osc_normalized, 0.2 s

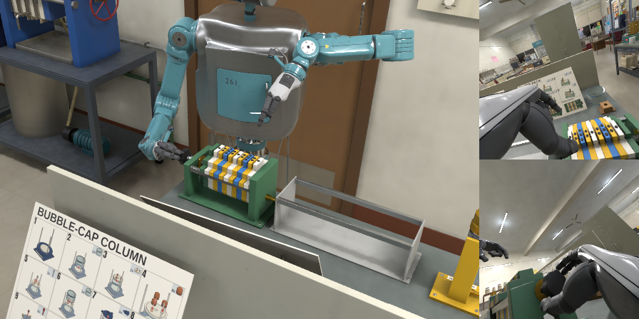R 481 -100 102, 26 97 0, 79 -21 58, 60, tips 15 9 124, 21 85 126, 4 85 125. L 505 154 289, 17 -37 -91, -98 -4 -17, 42, tips 15 -8 124, 15 -85 126, 6 -43 74. Base. Camera 1773 429 961, -82 -22 -53, -27 96 2

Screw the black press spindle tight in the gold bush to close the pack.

[0.000, 0.000, 0.000, 0.001, 0.009, 0.000, -0.07, 0.001, 0.043, 0.000, 0.000, -0.039, 0.000, 0.000, -0.052, 0.000, 0.000, 0.000, 0.000, 0.000, 0.000, 0.000, 0.13, 0.000, 0.000, 0.000, 0.000, 0.000, 0.000, 0.000, 0.000, 0.000, 0.000, 0.000, 0.000]
